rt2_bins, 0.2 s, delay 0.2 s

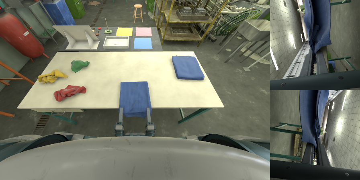R 382 -109 830, 100 0 -1, 1 0 100, 8. L 383 112 830, 100 0 0, 0 0 -100, 8. Base. Head 0 58. Camera 121 0 1559, 53 0 -85, 0 -100 0

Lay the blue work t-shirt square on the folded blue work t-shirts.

0 137 128 143 128 149 128 243 137 128 143 128 149 128 243 128 128 128 128 128
